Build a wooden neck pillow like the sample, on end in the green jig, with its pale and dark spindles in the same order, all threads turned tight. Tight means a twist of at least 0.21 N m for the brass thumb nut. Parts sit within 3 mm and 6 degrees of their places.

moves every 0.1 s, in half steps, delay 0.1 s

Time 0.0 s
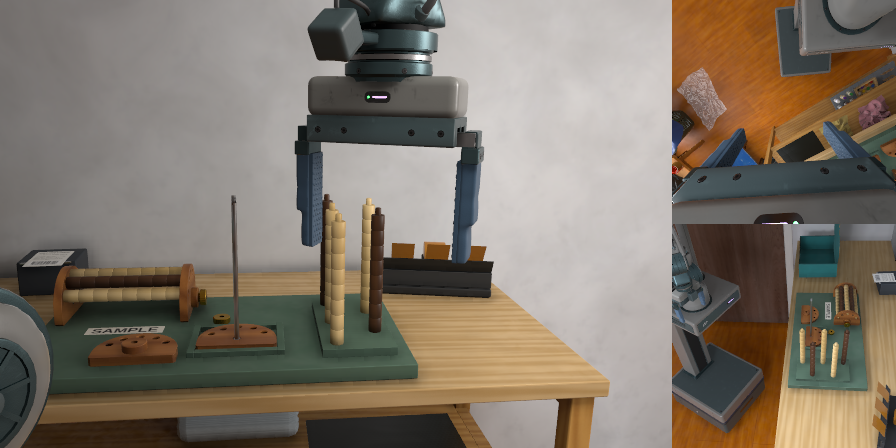C512 R512530363500600499407500537110e444443314

hold
B504500503
B516500512
B531501525
B544501536
B553502542
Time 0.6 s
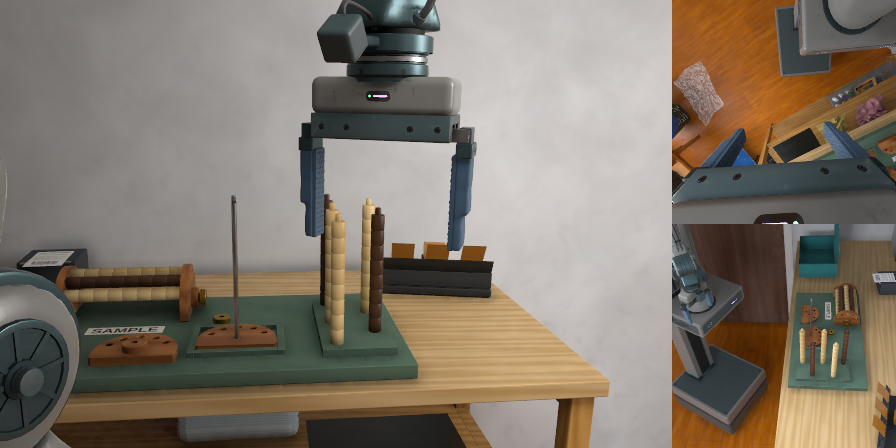C512 R512530378500600500405500531110e448443325

R499500501 B557502545
B557503546
B552502540
B544502532
B531501522
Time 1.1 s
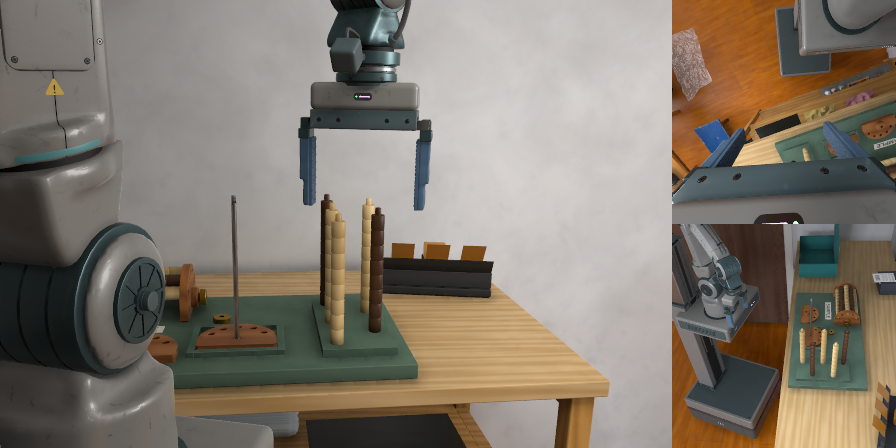C512 R510530414500600499401500516110e453443349

B516501512
hold
hold
R501500499
hold
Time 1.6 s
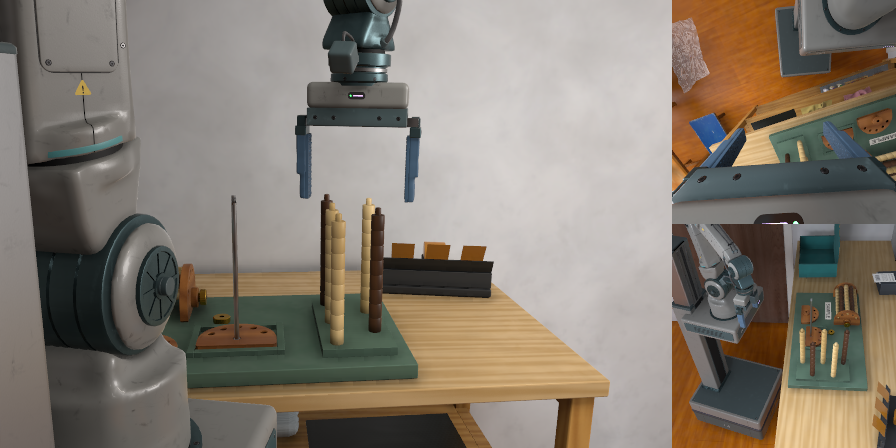C512 R508530421500600499401500513110e455443358

hold
hold
R485500516500510500460
R470500538500522500460
R450506561500536500460
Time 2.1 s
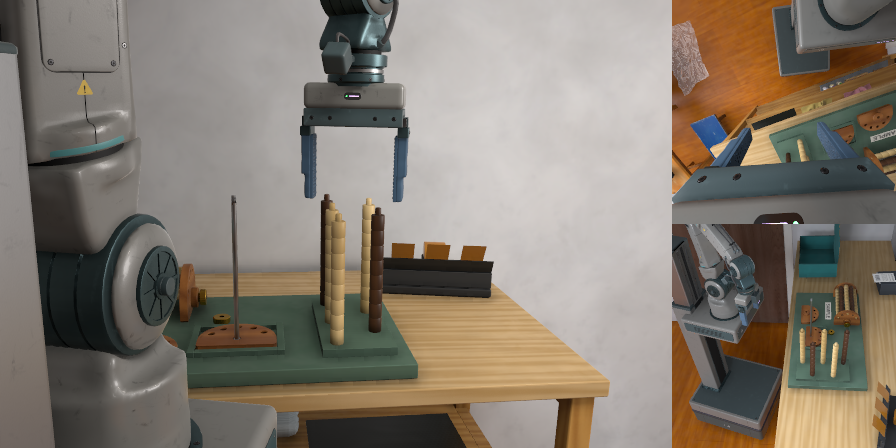C512 R507530424500600499402500518077e455443358

R438512578500550500474
R433520584500562500500
R435524586501568501500
R435528586501574501500
R436530585501578501500
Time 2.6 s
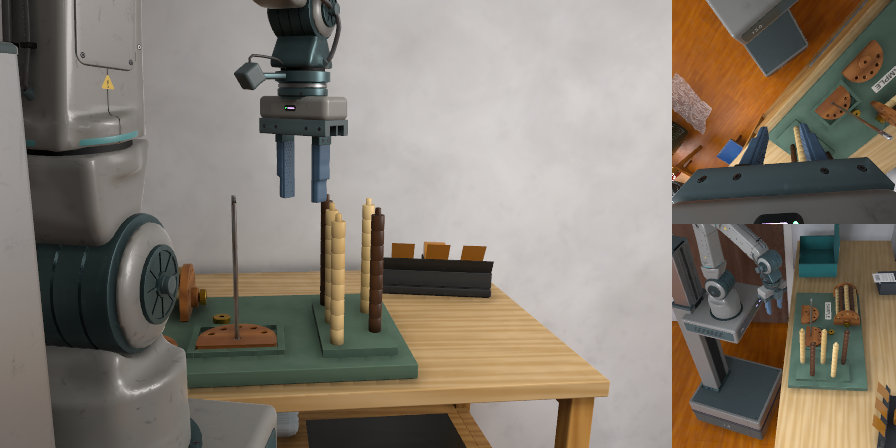C512 R490535445500600499425501566044e455442370

R436532585501580501500
R438534586501584501500
R439536585501586501500
R439538585501586501500
R442540585500586500500
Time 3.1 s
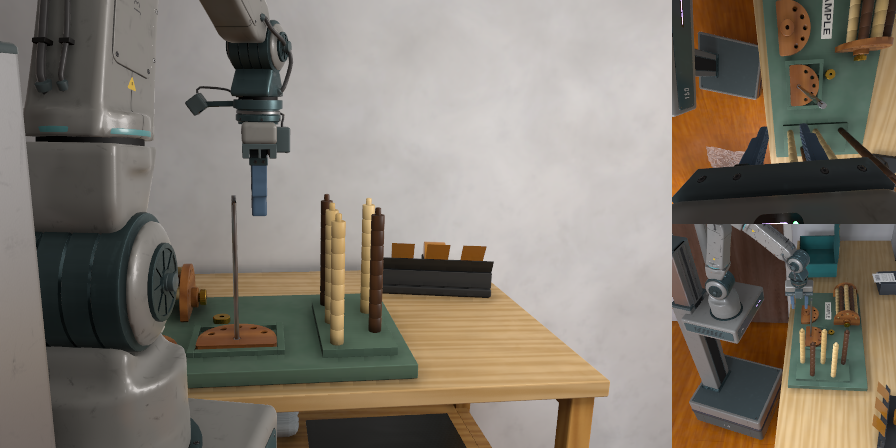C512 R471545470499600500500500600044e454445394

R445544582500584500500
R446552581501582501500
R451558577501582501500
R457572569500578500500e459544580
R463584558500572500500
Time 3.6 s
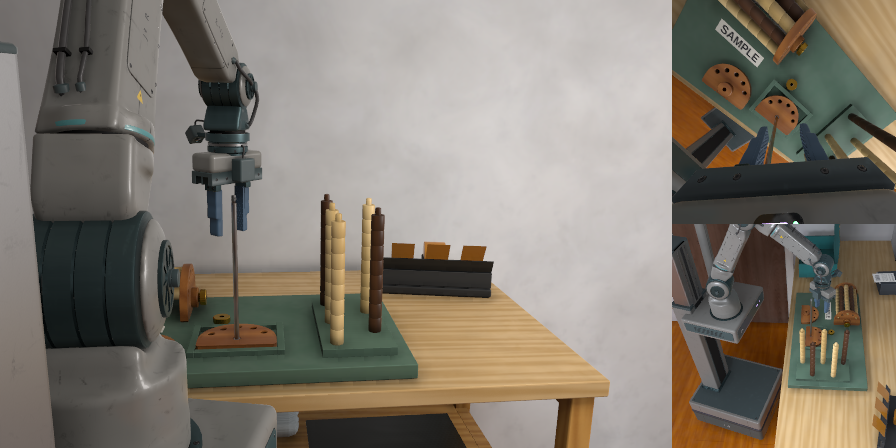C512 R457561491500600499570501572044e446455417

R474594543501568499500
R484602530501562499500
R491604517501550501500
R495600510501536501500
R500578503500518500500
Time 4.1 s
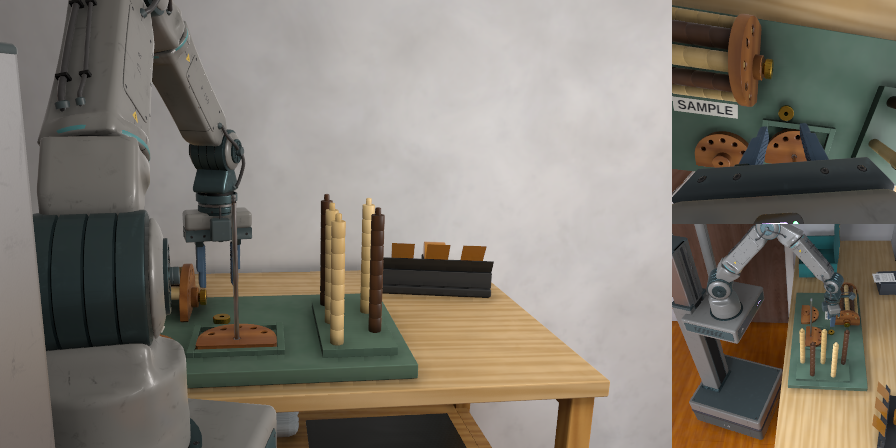C512 R452585499500600500595500531044e439467432

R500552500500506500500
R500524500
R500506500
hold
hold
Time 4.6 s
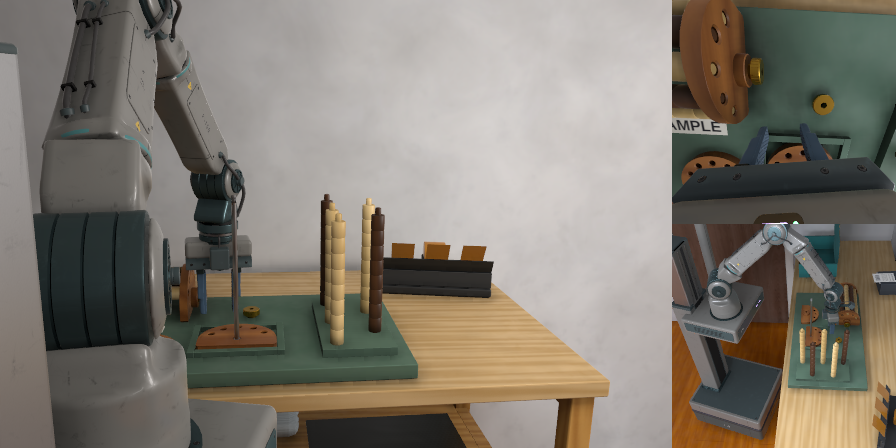C512 R452595499500600500597500526044e438473438

R501478499500498500500
R504452499500492500506
R517424504501468499500
R531408507501442499500
R549402507500422500500
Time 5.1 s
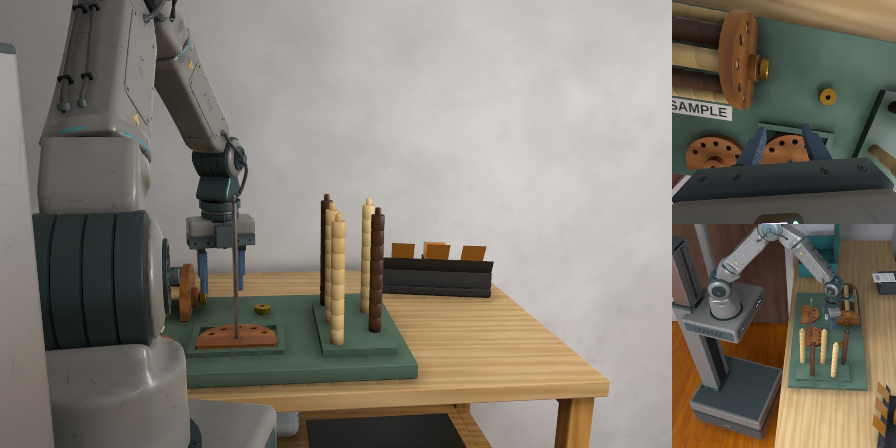C512 R455580500500600500588500548050e442466431

R561406504500410500500
R564410502500404500500
R562414500500402500500
R565420498501400499500
R567424493501400499500
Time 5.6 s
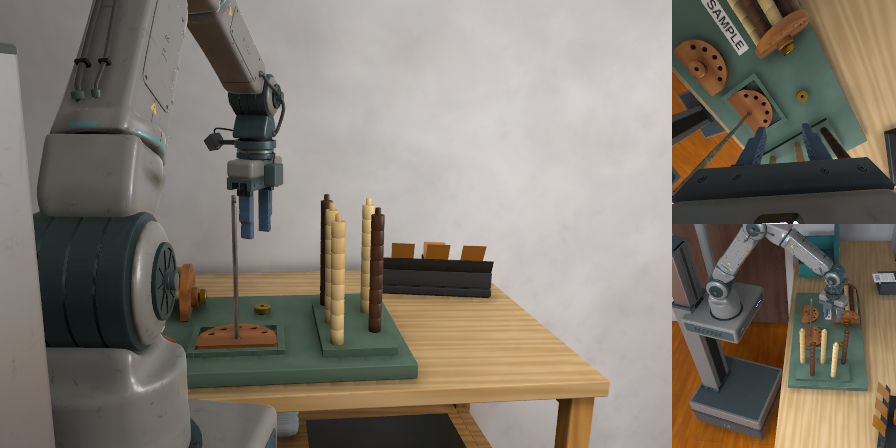C512 R470558501500600500527500596050e453459424

R571426489499400499500
R577430487499402499500
R586446484500408500500
R589466482500418500500
R576500485500434500500
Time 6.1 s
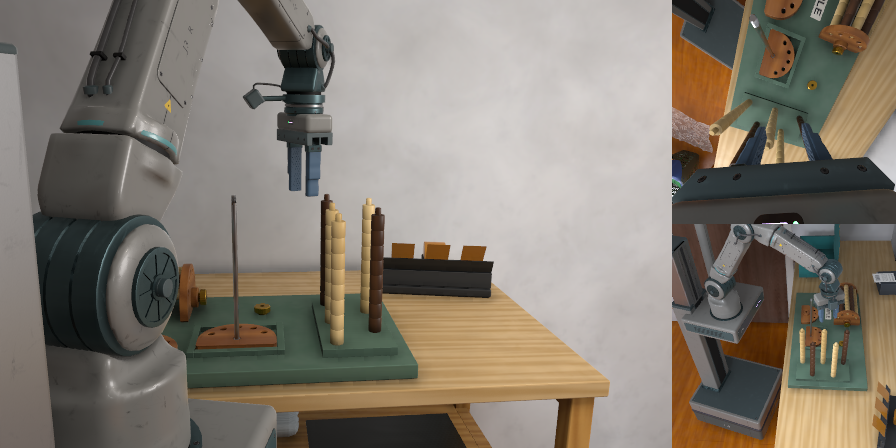C512 R491541497500600500442500581050e465456417

R551534491500452500500
R526554496499476499500
R507556499
R500550500501500499500e512508511
R500542500
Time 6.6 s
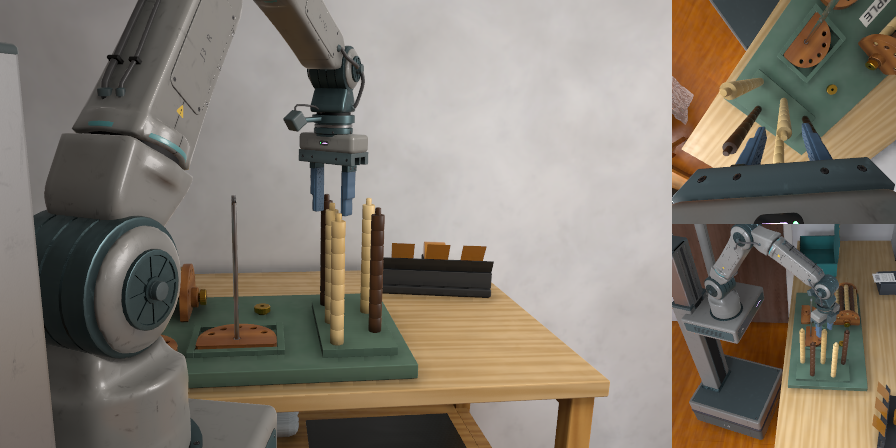C512 R501552496500600500421500561050e472459419

R500524500
R499508501
hold
R501500499
R501500499500500500460
R500500500500500500460
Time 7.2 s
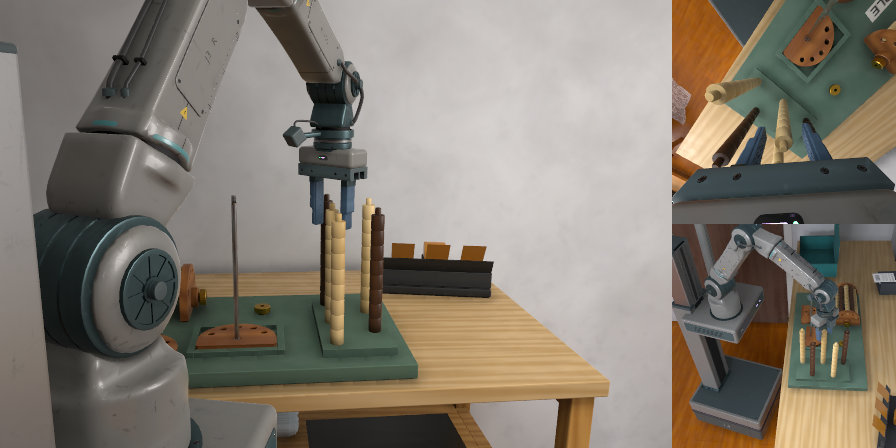C512 R501555496500600500421500561050e473459420

R500500500500500500460
R500500500500500500479
R500496500
R500482500
R499462499500498500500
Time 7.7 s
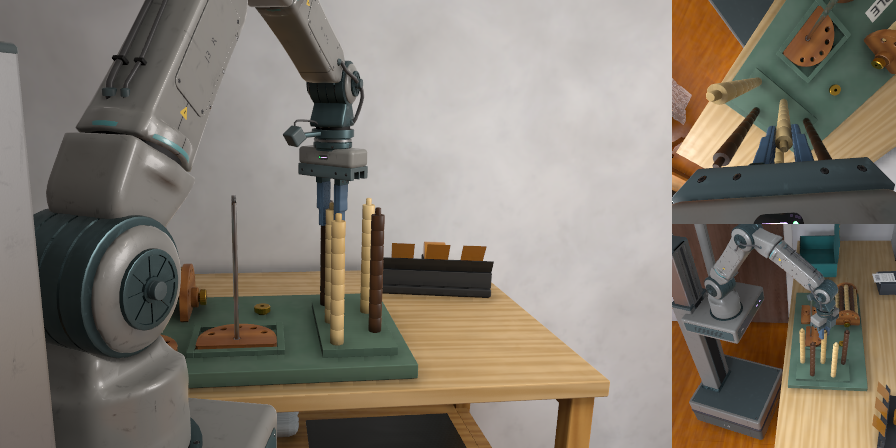C512 R501554496500600500421500561021e473459419

R492446500500488500500
R480440499500472500500
R453450496500450500500
R428464492500430500500
R416484487499416499500
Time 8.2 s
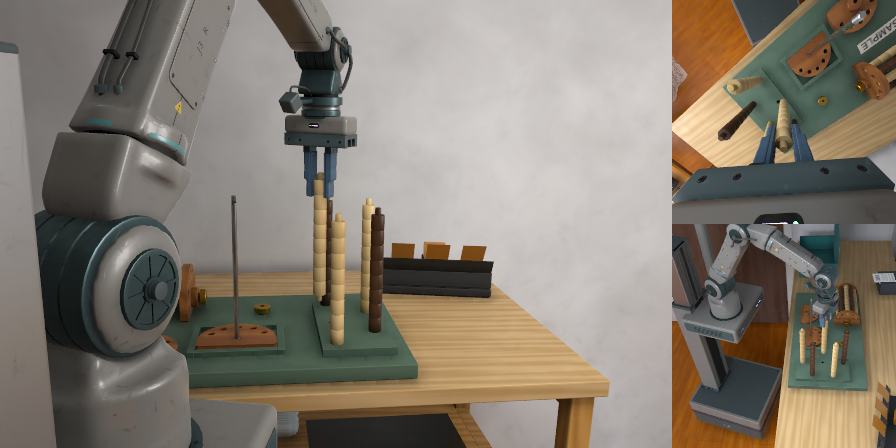C512 R494541495500600500407500536021e471456415

R416498484499412499500
R419506482500410500500
R420512478500410500500
R421516472500410500500
R422518471500412500500
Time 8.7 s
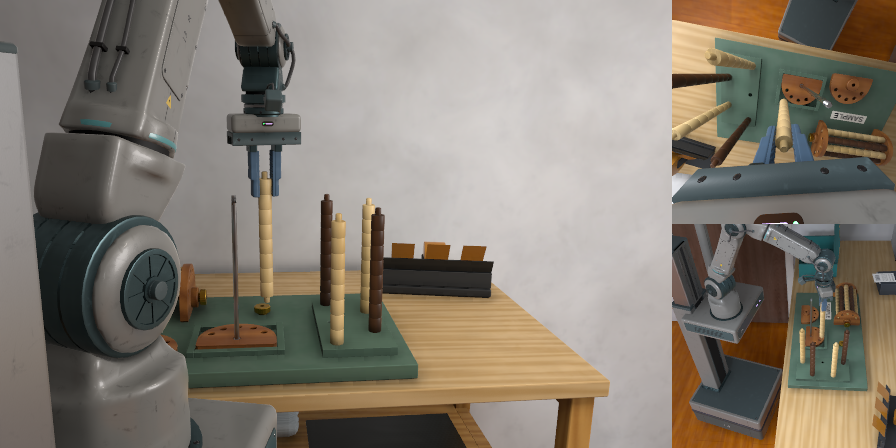C512 R471542490500600500411500455021e465451408

R424520466500416500500
R428522462500424500500
R444518467500446500500
R463512477500468500500
R484506488499486501500
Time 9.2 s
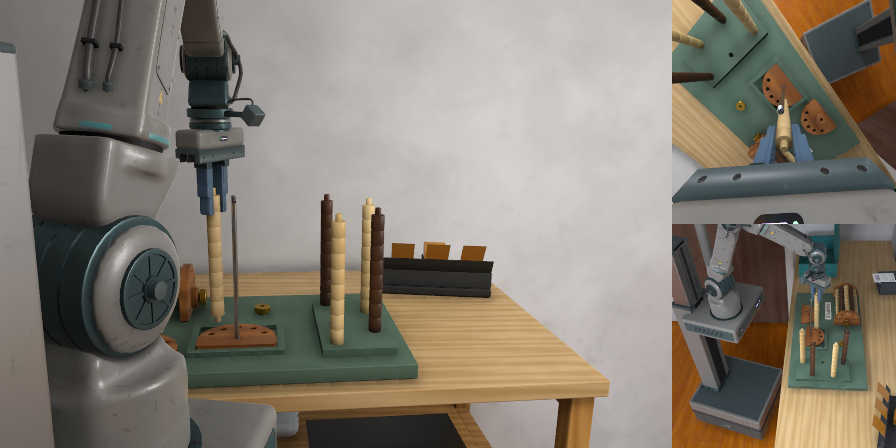C512 R452547481500600501458501409021e461448402

R496502496499496501500
hold
hold
R498508504
R495520507
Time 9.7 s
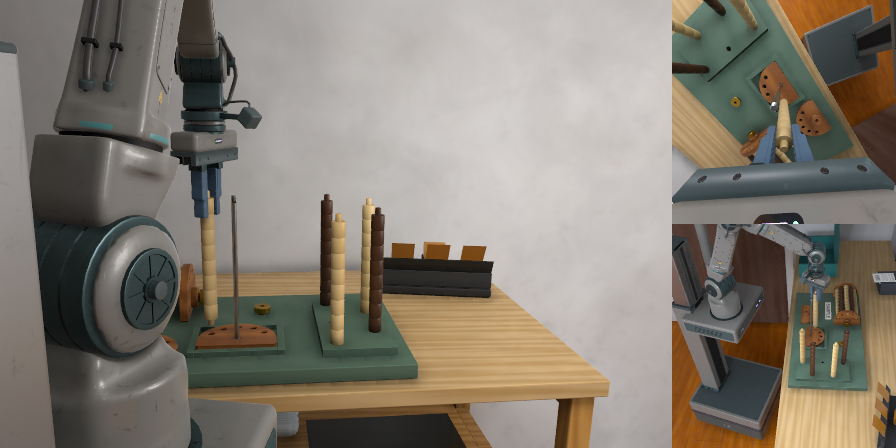C512 R452548480500600500460500408021e461448402

R495526507
R499526501
R500522497
R500518497
R500510497
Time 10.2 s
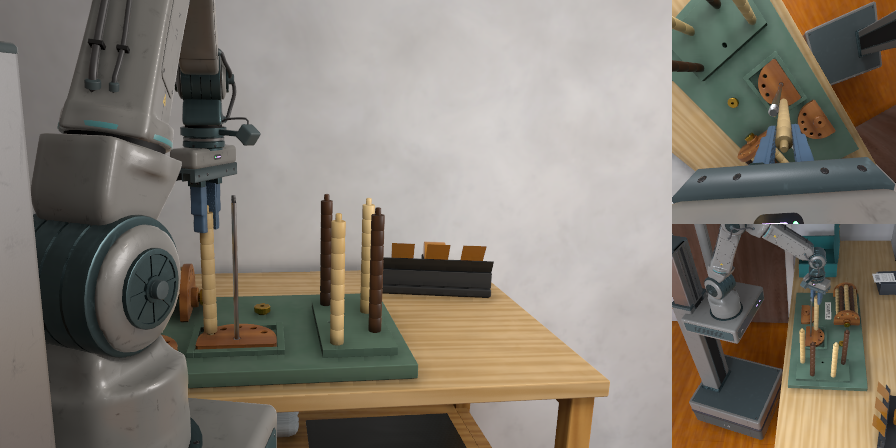C512 R451554481500600500460500408021e462450405

hold
hold
hold
R500502500500500500512
hold
hold
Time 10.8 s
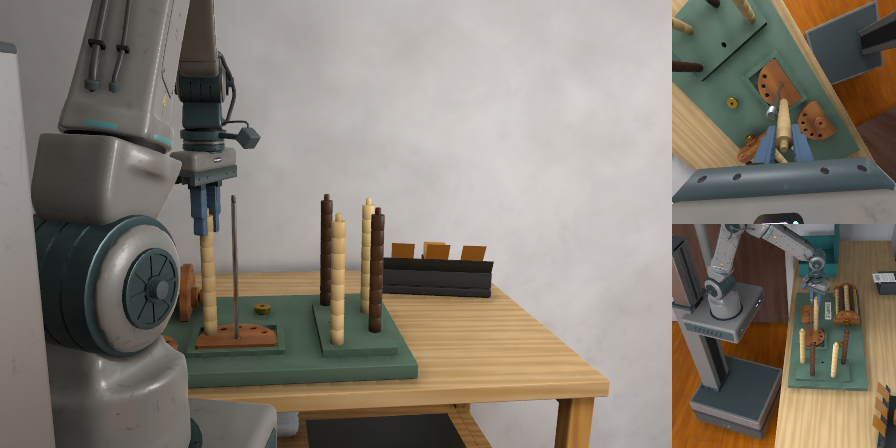C512 R451555481500600501460500408029e462450405

hold
R500488500
R500468500
R500446500500498500500
R501432499
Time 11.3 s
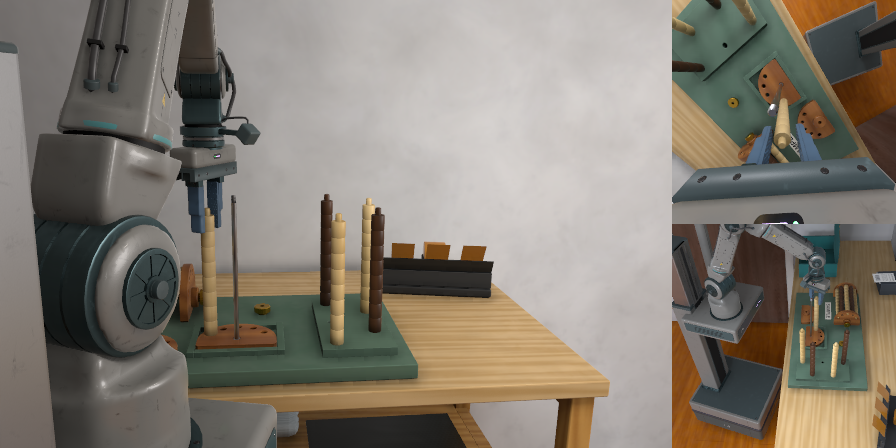C512 R451551481500600500460500408033e461449403

R518430511499492499517
R542438532499484499500
R565454551500476500500
R579470561500472500500
R583484565500468500500
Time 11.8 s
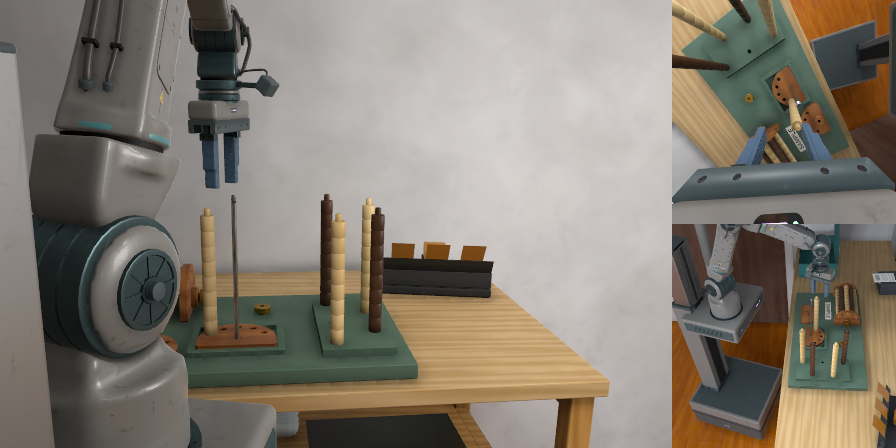C512 R461535489500600500474500403050e465450405

R584494567500466500500
R586500568500466500500
R586504568500466500500e557550559
R584514567501466499500
R582524564501468499500
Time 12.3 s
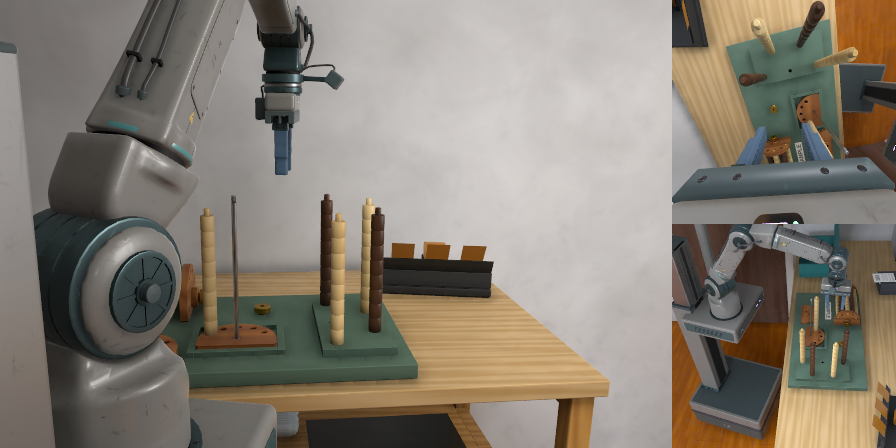C512 R484534507500600499506500400050e479463422

R568538554501474499500
R550554541500480500500
R530562524501488499500
R511560509501494499500
R501552501
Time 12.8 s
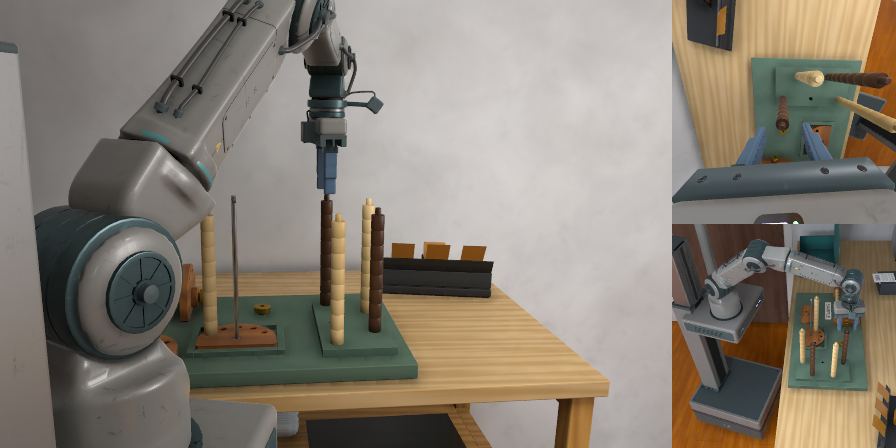C512 R498547518500600500525500403050e486474432

R500546500
R500532500
R499514499
hold
hold
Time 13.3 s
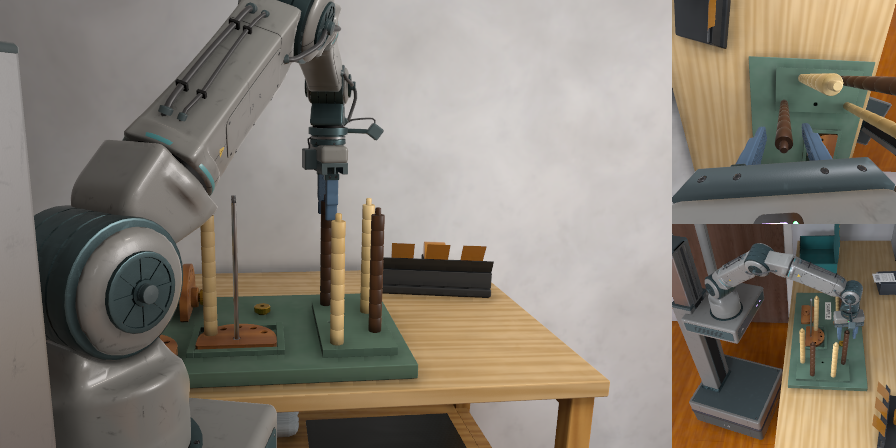C512 R498556518500600500525500403050e487476433

hold
hold
R501500499
hold
R501498499
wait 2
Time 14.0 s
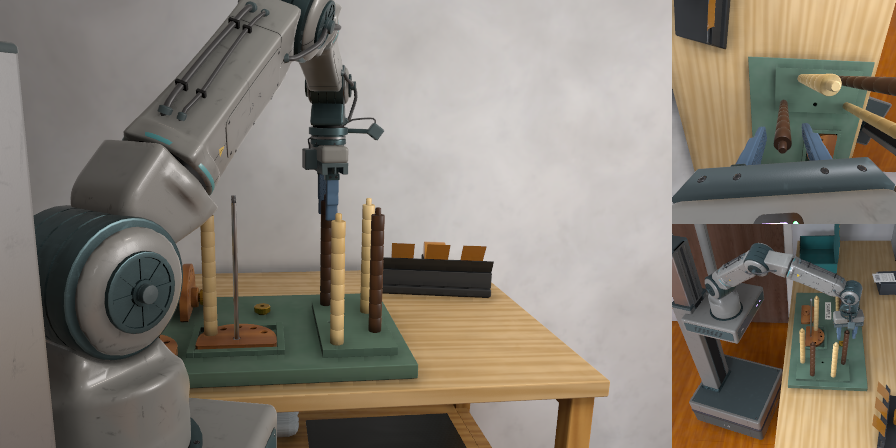C512 R498556518500600500525500403050e487476433

hold
R500500500500502500460
R499500501500500500460
R499500501500500500468
hold
R500490500
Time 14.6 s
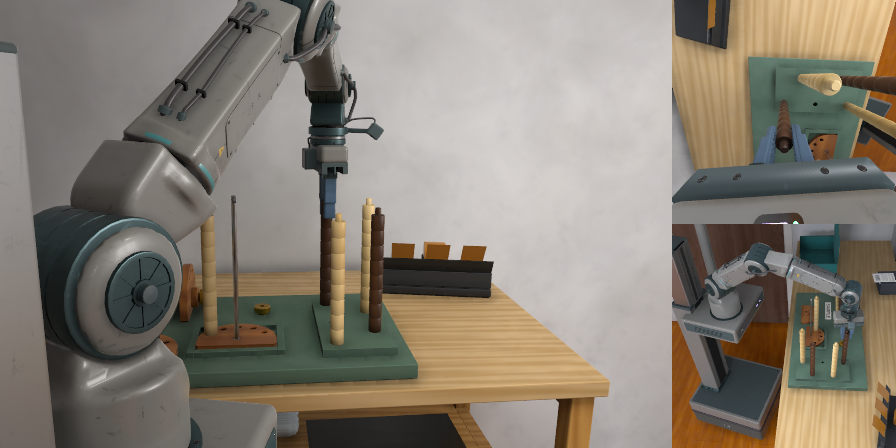C512 R498556518500600500525500403021e487476433

R500470500
R495450494500498500500
R485442489500494500500
R466446474500486500500
R440460457500478500500
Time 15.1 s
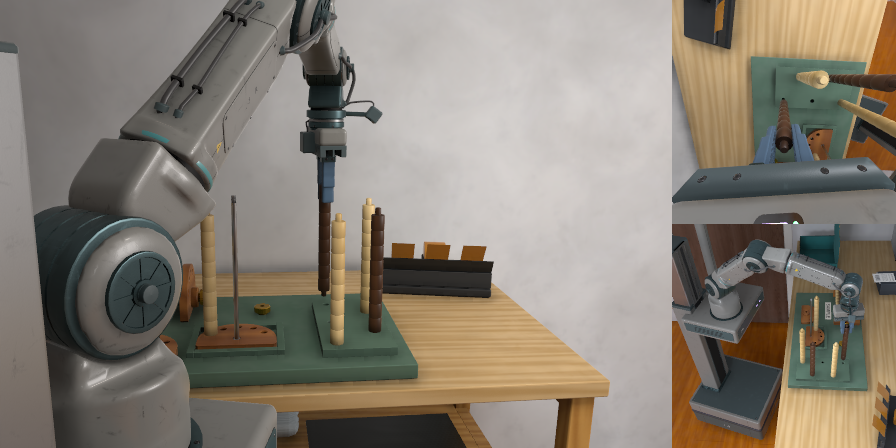C512 R496545517500600500528500404021e484470429

R421478442500472500500
R412494439500468500500
R411506440500466500500
R412514439499464501500
R415520439499466501500
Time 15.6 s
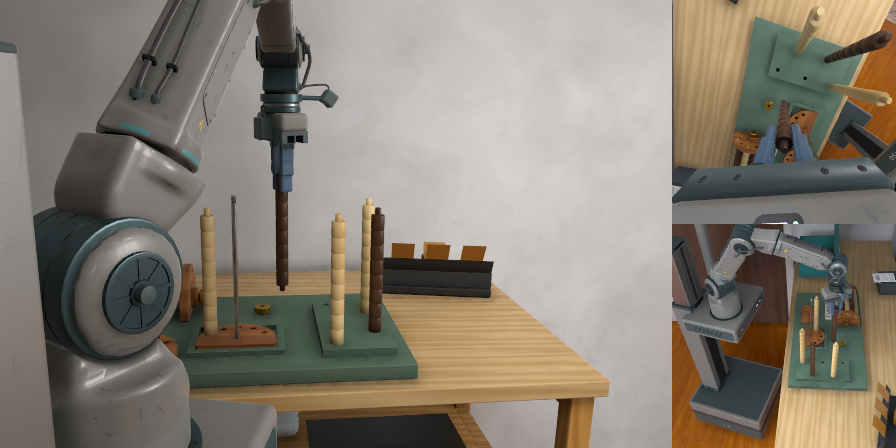C512 R474542501500600501554500416021e476457415

R418524442500472500500
R432524451500478500500
R452518465500486500500
R471510480499492501500
R488504492
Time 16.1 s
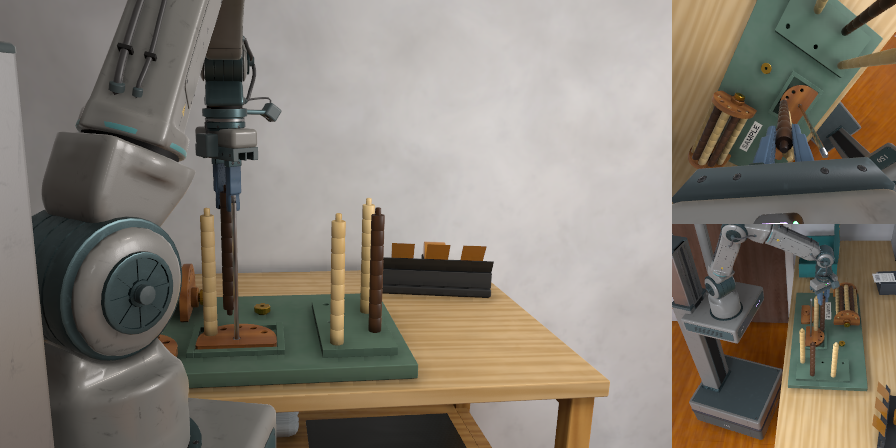C512 R457548488500600501570500429021e470452408

hold
hold
hold
R499510496
R499520493
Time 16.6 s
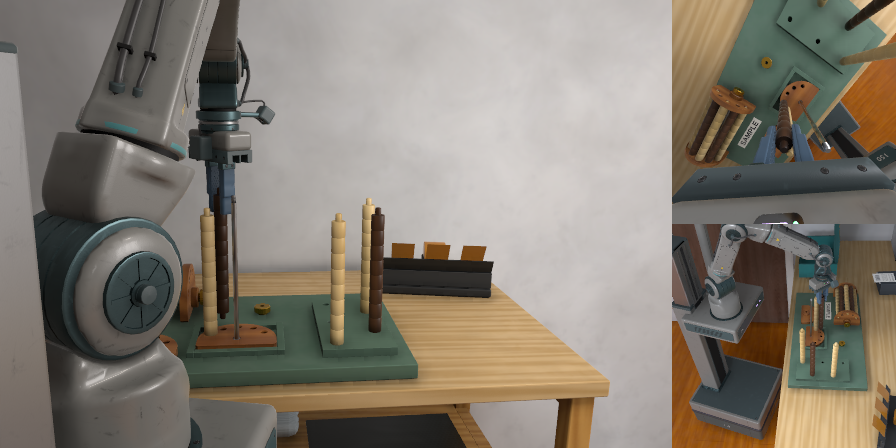C512 R456549487500600500571500430021e471452408

R497526494
R500526497
R501522499
R500518497
R500510497
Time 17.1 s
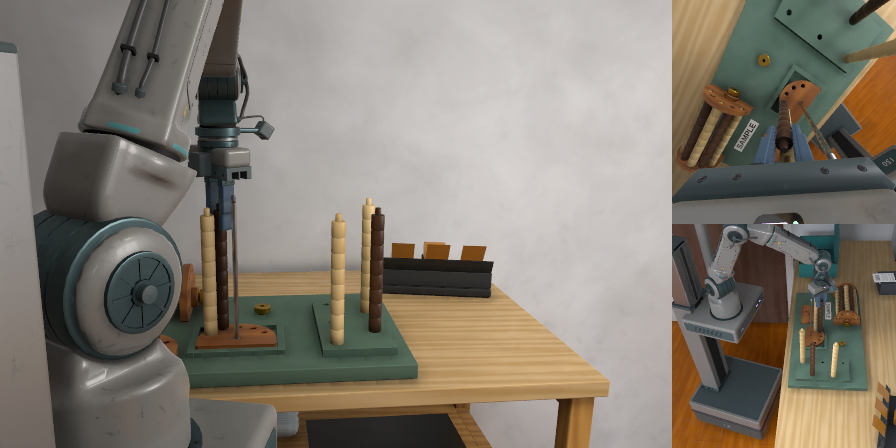C512 R456555486500600500571500430021e471453410

hold
R500502500
hold
R500502500500500500512
hold
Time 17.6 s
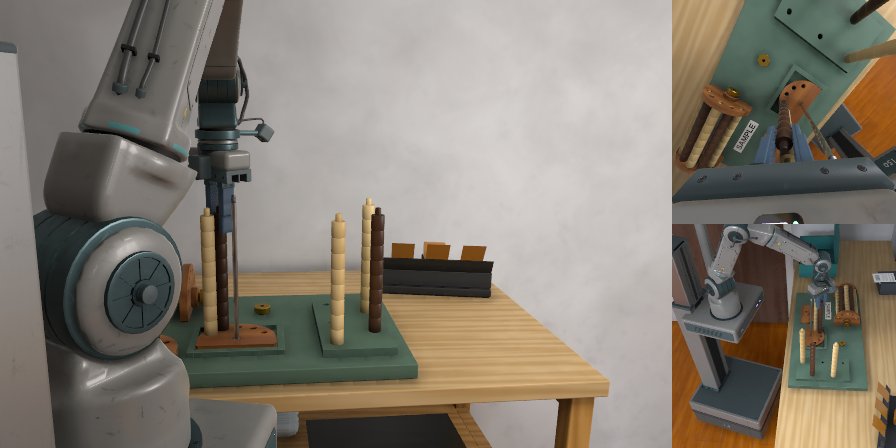C512 R455555486500600500571500430023e471453410

hold
hold
R500496500
R499480499
R499460499
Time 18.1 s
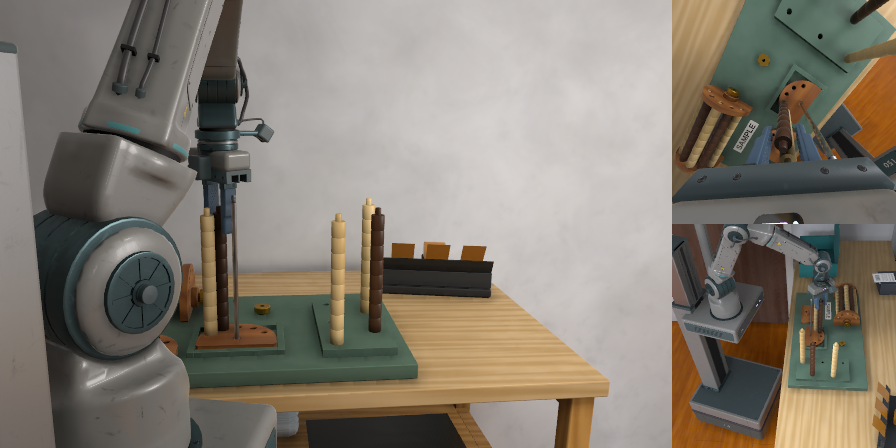C512 R455555486500600500571500430033e471453410

R500444500
R506436503500500500517
R522436518500504500500
R544442533500508500500
R572458540500512500500
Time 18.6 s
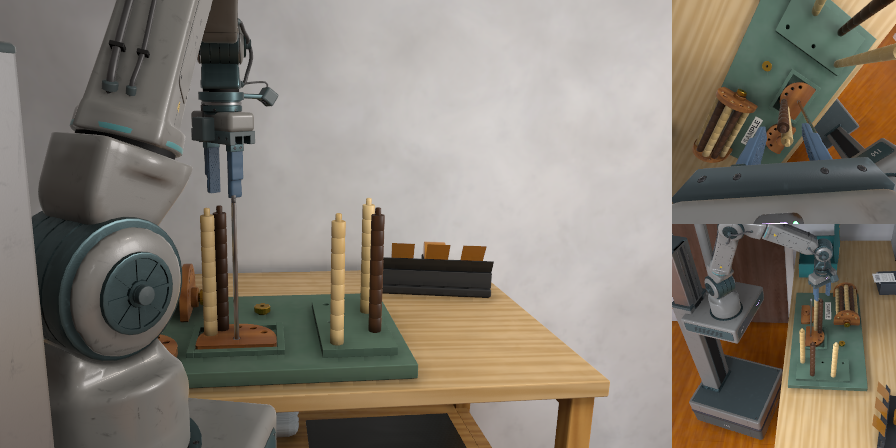C512 R460538490500600501569500427050e470451406

R589472538500518500500
R596484535500522500500
R597492533500522500500
R599498532500522500500
R601500528500524500500
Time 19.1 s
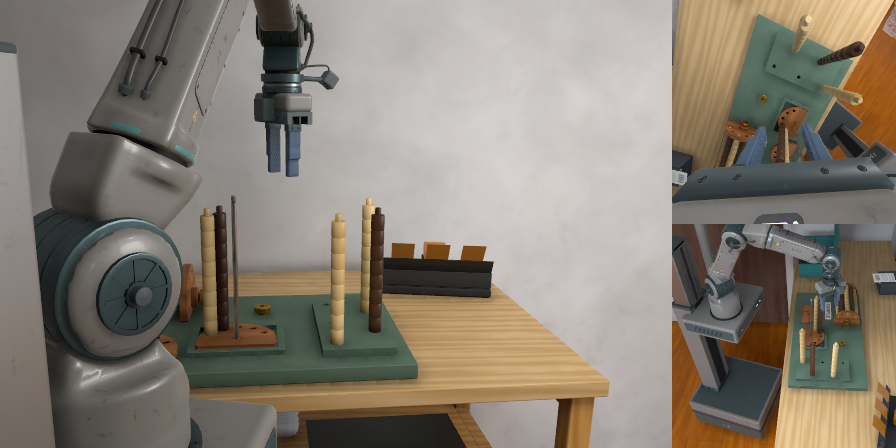C512 R486533500500600500554500416050e479457413

R599506529500524500500
R598512530500522500500
R596524529500520500500
R588534526501518499500
R566546519501514499500
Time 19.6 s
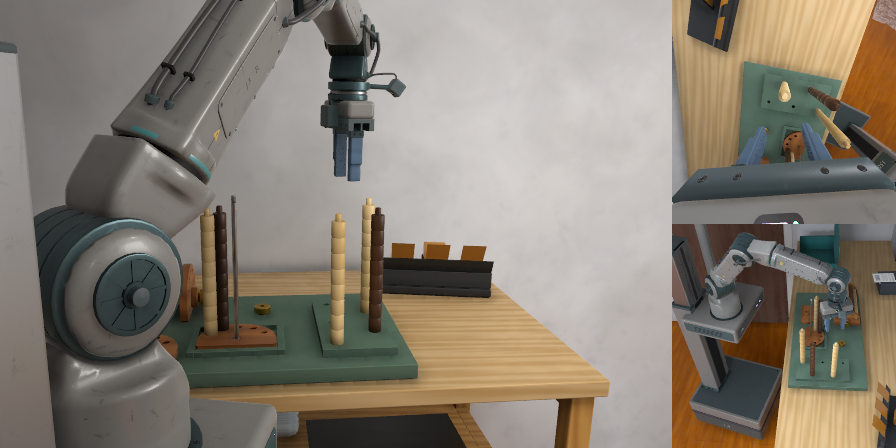C512 R509537507499600500537500407050e488466421

R539554513501510499500
R517556506
R504556502500502500500
R500548500
R500538500
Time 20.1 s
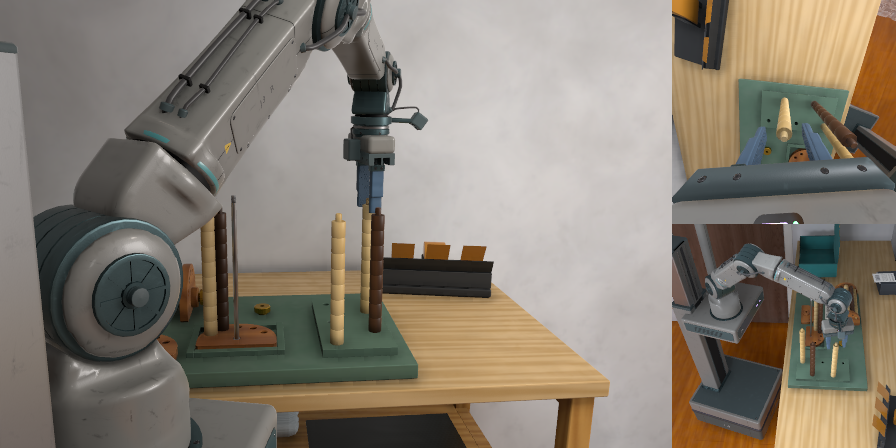C512 R517552509500600500531500405050e494473426

R500520500
hold
hold
hold
R500500500500500500460
R500500500500500500460
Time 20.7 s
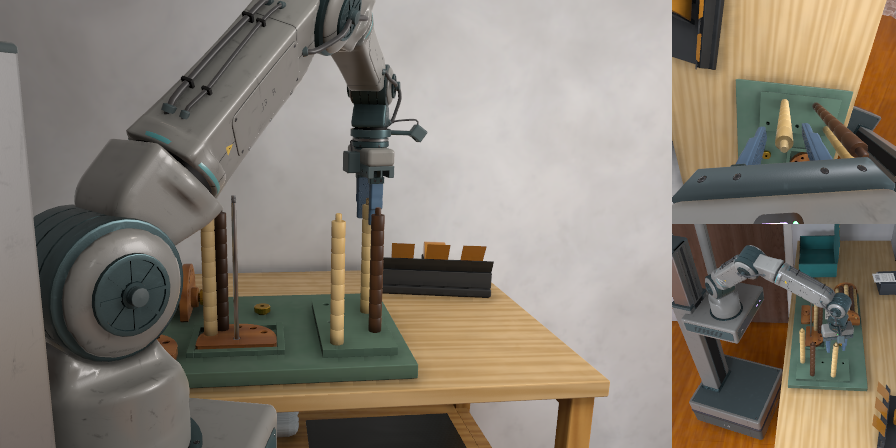C512 R517556509500600500531500405041e494474426

R500500500500500500460
hold
R500490500
R500472500
R496454498
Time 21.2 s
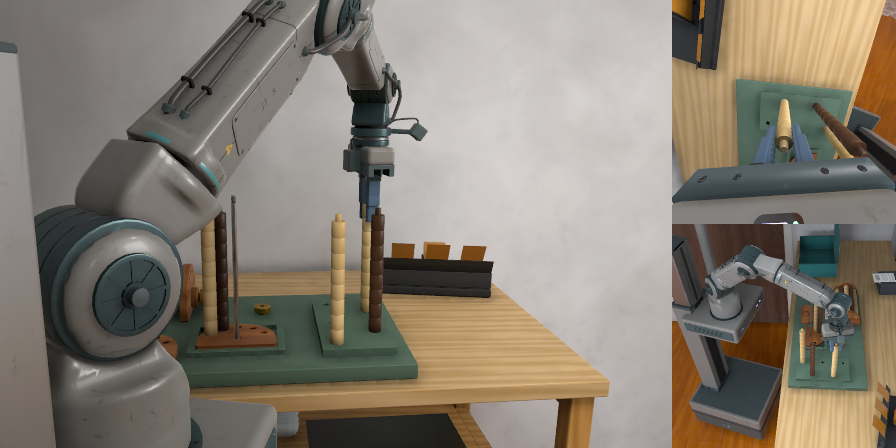C512 R517553509500600500531500405021e494473426

R487442495
R465446488
R437460478
R418476472
R407492468499500499500e463460466
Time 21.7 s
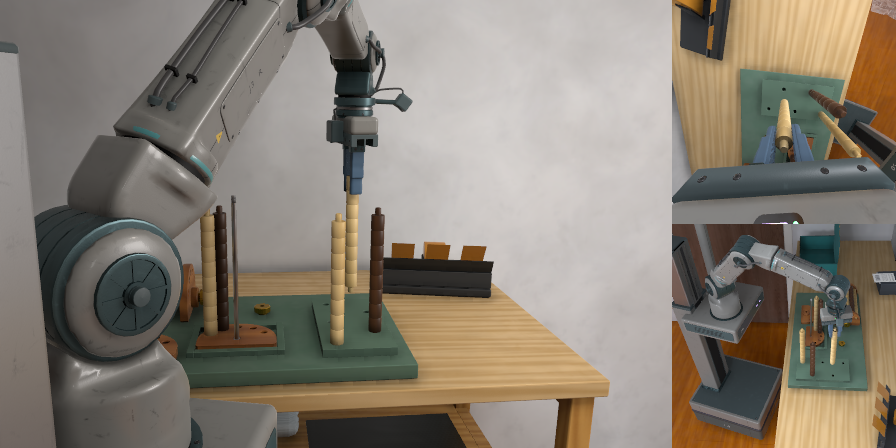C512 R505541505500600501531501405021e487465420

R404504468
R405512467
R405514467
R405518467
R408520470
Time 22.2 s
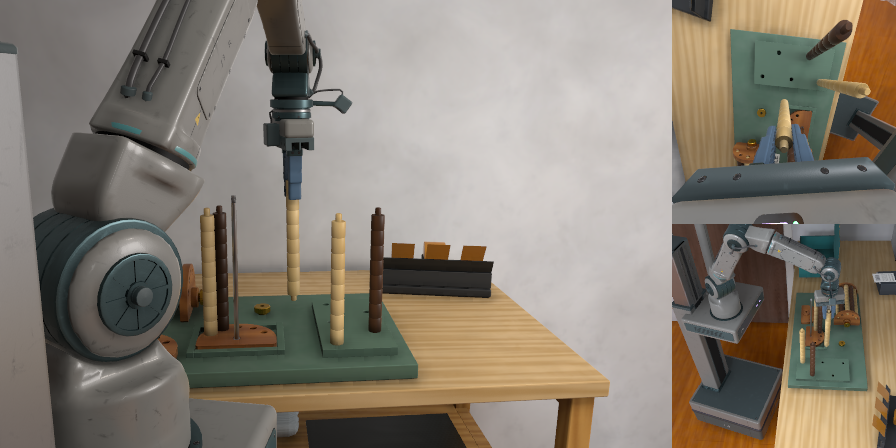C512 R479545496501600500531500405021e477456412

R412520472
R428516474
R447512480
R471508489
R489502497
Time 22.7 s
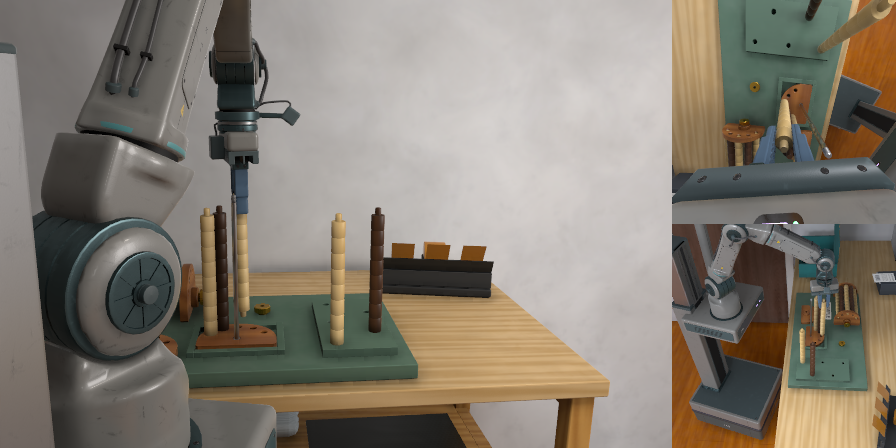C512 R462548490501600500531500405021e471453410

hold
hold
hold
R497510497
R495520494
R496526496
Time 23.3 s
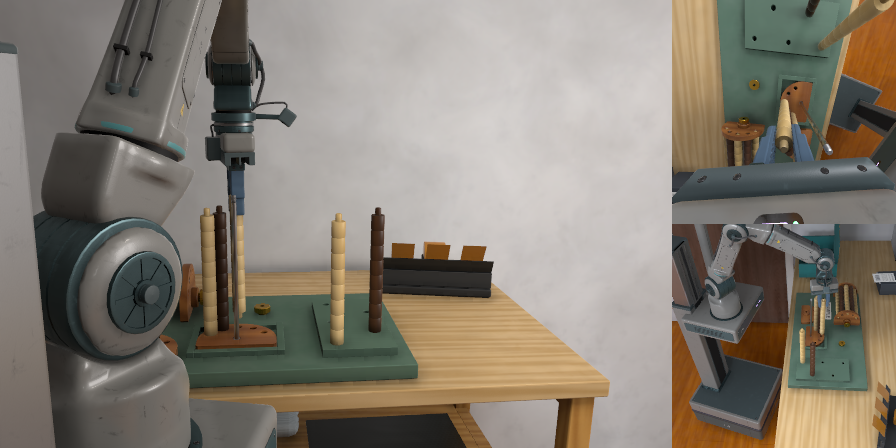C512 R461549490500600500531500405021e470453410

R499526499
R501522499
R500518497
hold
R499504499
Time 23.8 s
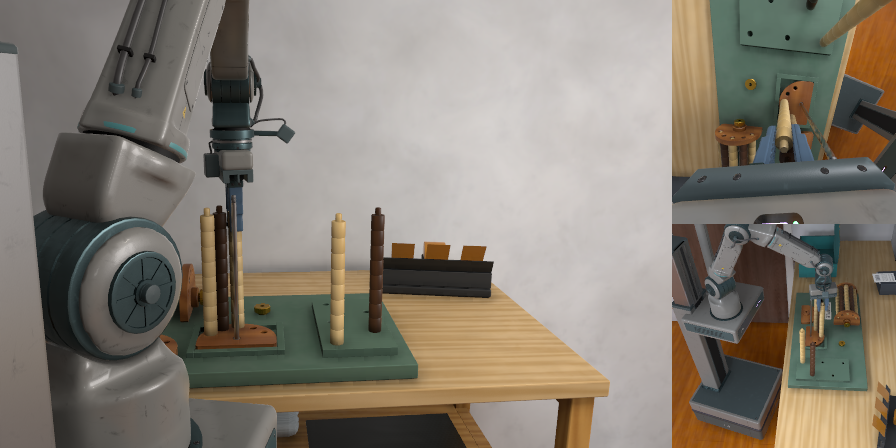C512 R461555489501600500531500405021e471454411

hold
hold
R500504500499500501512
hold
hold
hold
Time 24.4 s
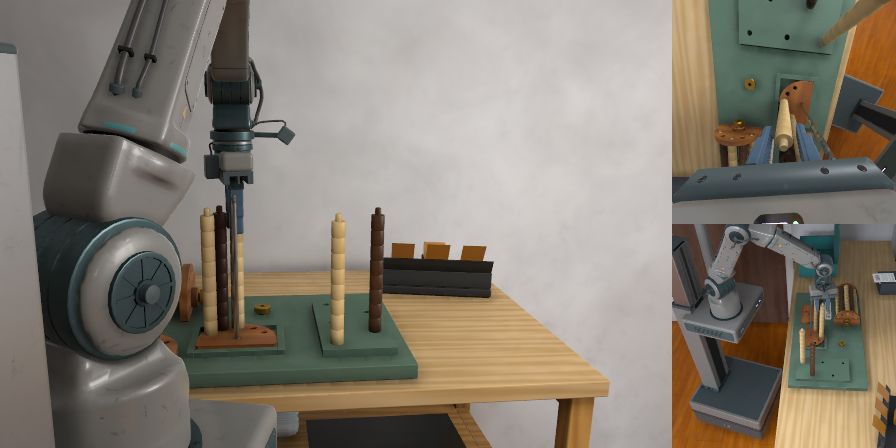C512 R461556489500600500531500405033e471454412

R499488499
R499470499
R500450500
R503436500
R520434504500502500517
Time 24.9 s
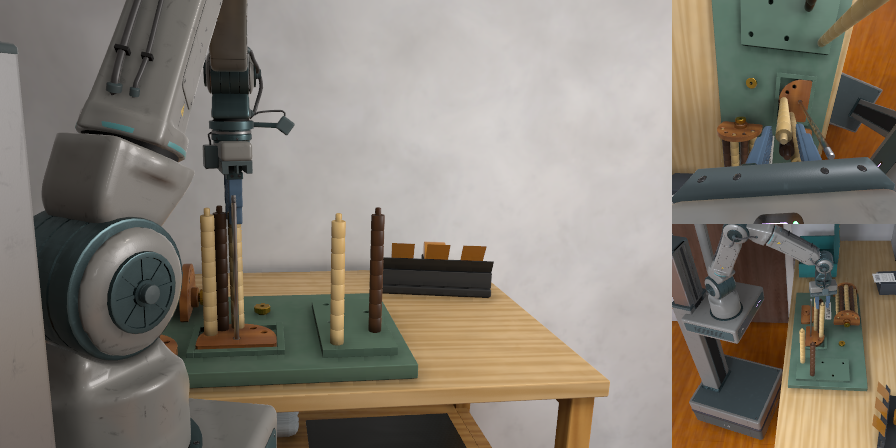C512 R461550489500600500531500405033e470453409

R549438510500506500500
R579448510500514500500
R596464505500520500500
R603476498500524500500
R606486495500526500500
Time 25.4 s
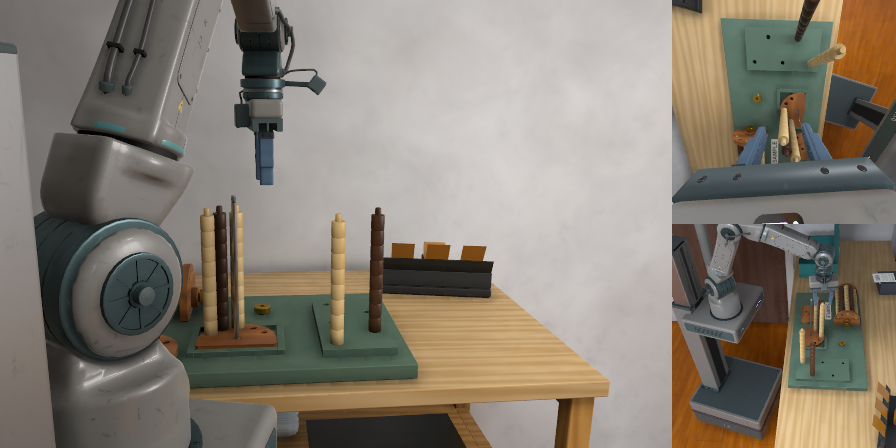C512 R476535491500600500522500402050e472452405

R607496493500526500500
R607506490500526500500
R604516490500526500500
R601526489500524500500
R587540492500520500500
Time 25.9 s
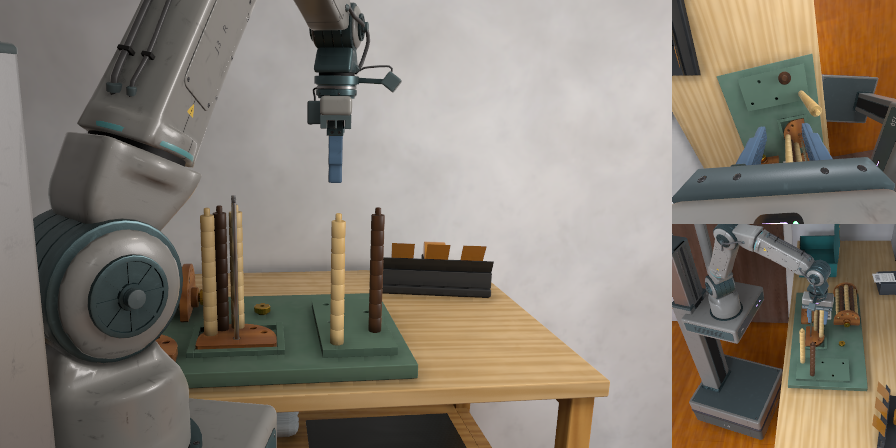C512 R505535489500600500497500400050e481454406

R563552495501516499500
R536560498501510499500
R514560498
R501554499
R497544500499500499500
